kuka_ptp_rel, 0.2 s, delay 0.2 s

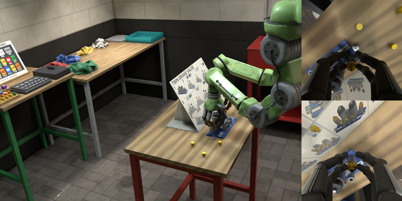R joints -3 -28 65 70 129 135 -98, 431 -181 67, -1 0 -100, -63 -77 1, 17, tips 18 -16 146, 18 17 147, -18 19 147, -18 -19 147. L joints -29 -17 48 80 123 143 24, 402 19 68, 0 0 -100, 63 78 0, 16, tips 19 16 147, 18 -17 147, -18 -20 147, -18 19 147. Torso joints 805. Base. Camera -116 1402 882, 49 -77 -41, -86 -50 -9

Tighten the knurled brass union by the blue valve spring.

R: PTP_REL {A1 0.31, A2 0.67, A3 -4.13, A4 4.95, A5 -1.95, A6 2.50, A7 23.29}
R: GRIP(0.0)
R: SET_thumb({thumb_x 0.0, thumb_y 5.6, thumb_z -3.2})
R: SET_index({index_x 0.0, index_y -7.7, index_z -5.0})
R: SET_middle({middle_x 0.0, middle_y -9.6, middle_z -7.4})
R: SET_ring({ring_x 0.0, ring_y 8.2, ring_z -6.8})
L: PTP_REL {A1 0.97, A2 -1.13, A3 4.08, A4 -4.36, A5 1.89, A6 -2.48, A7 -24.65}
L: GRIP(0.0)
L: SET_thumb({thumb_x 0.0, thumb_y -4.1, thumb_z -3.2})
L: SET_index({index_x 0.0, index_y 5.3, index_z -4.2})
L: SET_middle({middle_x 0.0, middle_y 6.1, middle_z -5.7})
L: SET_ring({ring_x 0.0, ring_y -6.6, ring_z -5.1})
